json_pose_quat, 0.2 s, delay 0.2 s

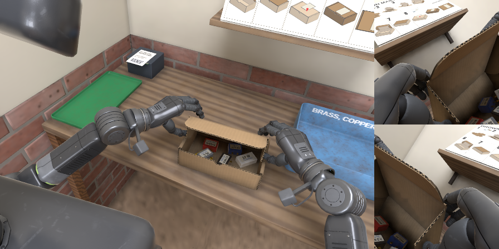R 500 -283 119, 55 45 -71, 62 35 70, 45, tips 15 19 124, 21 80 125, 4 78 125, -12 74 122, -28 76 109. L 519 -80 121, 46 -54 -70, -55 45 -70, 49, tips 15 -15 124, 20 -79 126, 4 -79 125, -13 -79 122, -28 -81 109. Base. Camera -12 -194 614, 72 17 -68, 27 -96 4
{"right": {"position": [0.500, -0.283, 0.119], "rotation": [0.142, 0.445, 0.809, 0.357], "gripper": 0.045, "thumb": [0.015, 0.019, 0.124], "index": [0.021, 0.080, 0.125], "middle": [0.004, 0.078, 0.125], "ring": [-0.012, 0.074, 0.122], "little": [-0.028, 0.076, 0.109]}, "left": {"position": [0.519, -0.080, 0.121], "rotation": [0.109, -0.370, 0.845, -0.369], "gripper": 0.049, "thumb": [0.015, -0.015, 0.124], "index": [0.020, -0.079, 0.126], "middle": [0.004, -0.079, 0.125], "ring": [-0.013, -0.079, 0.122], "little": [-0.028, -0.081, 0.109]}, "base": [0.000, 0.000, 0.000]}

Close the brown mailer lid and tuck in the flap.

{"right": {"position": [0.501, -0.284, 0.119], "thumb": [0.015, 0.018, 0.124], "index": [0.021, 0.078, 0.125], "middle": [0.004, 0.077, 0.125], "little": [-0.028, 0.075, 0.109]}, "left": {"position": [0.520, -0.080, 0.120], "rotation": [0.109, -0.371, 0.845, -0.369], "gripper": 0.048, "thumb": [0.016, -0.016, 0.124], "index": [0.021, -0.078, 0.124], "little": [-0.027, -0.081, 0.109]}}
